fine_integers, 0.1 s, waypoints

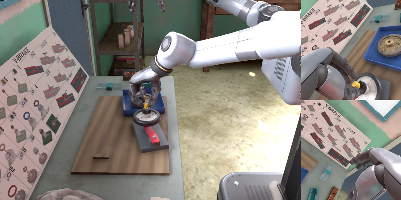R 576 -193 332, 0 0 -100, 100 0 0, 96, tips 17 -13 122, 29 106 123, 6 107 125, -18 107 121. L 569 156 125, 0 1 -100, -91 41 0, 16, tips 16 -29 124, 25 -63 125, 6 -61 124, -13 -42 58. Camera 522 952 581, 4 -87 -49, -100 -3 -1
57580,-19257,33159,-22215,-22207,16,9600,1685,-1269,12194,2906,10595,12350,560,10698,12462,-1797,10677,12109,56917,15587,12520,-17089,26343,86,1643,1643,-2902,12355,2493,-6286,12500,560,-6105,12414,-1344,-4197,5812

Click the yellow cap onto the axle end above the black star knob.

57533,-19262,33146,-22144,-22282,11,9600,1682,-1267,12194,2905,10594,12350,560,10697,12462,-1797,10676,12109,56965,15616,13135,-17038,26396,57,1963,1644,-2816,12354,2555,-6586,12506,560,-6464,12418,-1339,-4065,6529
